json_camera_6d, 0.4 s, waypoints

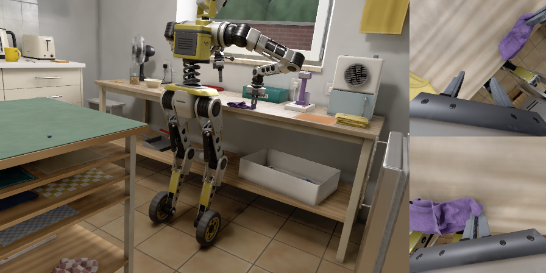R 298 -182 1881, -11 95 29, 95 18 -24, 6. L 104 -367 2010, 7 98 19, -4 19 -98, 58. Base. Camera 1121, 8 -96 -28
{"right": {"position": [0.298, -0.182, 1.881], "rotation": [0.282, -0.246, 0.927, 0.953, 0.180, -0.242], "gripper": 0.006}, "left": {"position": [0.104, -0.367, 2.010], "rotation": [0.997, -0.059, -0.049, -0.037, 0.189, -0.981], "gripper": 0.058}, "base": [0.000, 0.000, 0.000]}

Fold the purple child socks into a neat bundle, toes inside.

{"right": {"position": [0.293, -0.201, 1.878], "rotation": [0.301, -0.237, 0.924, 0.951, 0.144, -0.273], "gripper": 0.004}, "left": {"position": [0.104, -0.367, 2.010], "rotation": [0.997, -0.059, -0.049, -0.037, 0.189, -0.981], "gripper": 0.058}, "base": [0.000, 0.000, 0.000]}
